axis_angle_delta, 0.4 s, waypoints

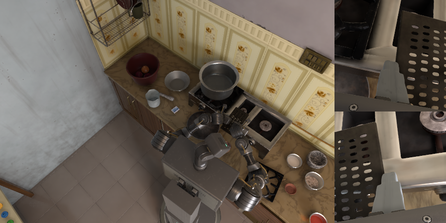R 600 -27 1054, 67 2 -74, -3 -100 -5, 0. L 607 102 1057, 67 -9 -73, -10 -99 3, 0. Base. Camera -325 -173 2692, 37 35 -86, 60 -80 -6

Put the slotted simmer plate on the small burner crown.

right position: 4.7 0.8 0.8; rotation: 0.55 0.84 0.04 2.2
left position: 4.8 -0.9 0.6; rotation: -0.38 0.75 -0.54 3.5; gripper: 0.0
base: 0.0 0.0 0.0
